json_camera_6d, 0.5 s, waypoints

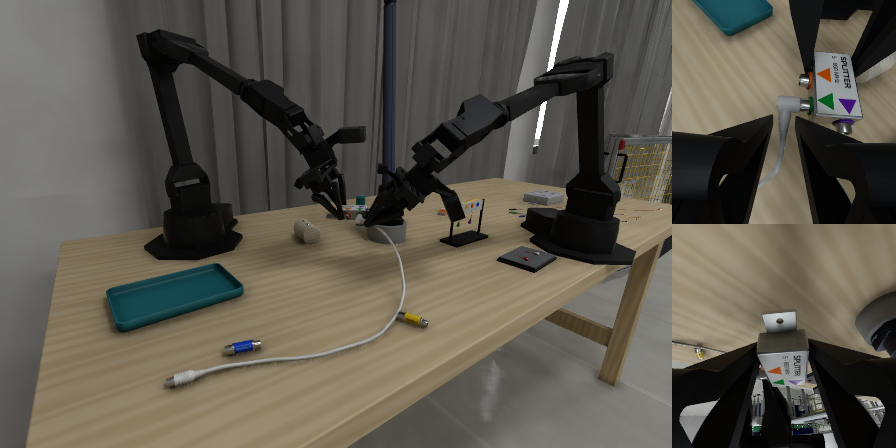R 12 -27 678, 48 85 23, 18 -35 92, 35. L 65 -6 637, -64 68 36, 13 -37 92, 19. Camera 294, 2 -96 -29
{"right": {"position": [0.012, -0.027, 0.678], "rotation": [-0.858, 0.400, 0.321, 0.180, -0.351, 0.919], "gripper": 0.035}, "left": {"position": [0.065, -0.006, 0.637], "rotation": [-0.759, -0.635, -0.148, 0.128, -0.368, 0.921], "gripper": 0.019}}

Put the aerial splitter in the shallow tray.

{"right": {"position": [0.012, -0.027, 0.678], "rotation": [-0.858, 0.400, 0.321, 0.180, -0.351, 0.919], "gripper": 0.031}, "left": {"position": [0.089, -0.024, 0.630], "rotation": [-0.760, -0.632, -0.152, 0.123, -0.369, 0.921], "gripper": 0.019}}
